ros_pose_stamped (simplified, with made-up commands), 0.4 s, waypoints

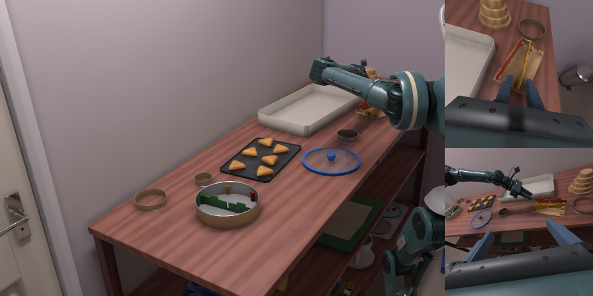R 444 -132 269, 32 83 -45, 91 -40 -9, 110. L 638 152 114, 56 -46 -69, -63 -78 0, 28. Base. Camera -1321 725 864, 90 4 -44, 1 -100 -7
right_pose: {position: {x: 0.4445, y: -0.1321, z: 0.2693}, orientation: {x: -0.727, y: -0.444, z: -0.416, w: 0.318}}
right_gripper: {position: 0.1100}
left_pose: {position: {x: 0.6382, y: 0.1516, z: 0.1137}, orientation: {x: 0.865, y: -0.309, z: 0.372, w: 0.130}}
left_gripper: {position: 0.0279}
base: {forward: 0.0000, left: 0.0000, turn_left: 0.000}

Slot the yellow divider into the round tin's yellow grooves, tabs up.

right_pose: {position: {x: 0.4444, y: -0.1321, z: 0.2693}, orientation: {x: -0.727, y: -0.444, z: -0.416, w: 0.318}}
left_pose: {position: {x: 0.6664, y: 0.1080, z: 0.0871}, orientation: {x: 0.848, y: -0.346, z: 0.373, w: 0.144}}
base: {forward: 0.0000, left: 0.0001, turn_left: 0.000}
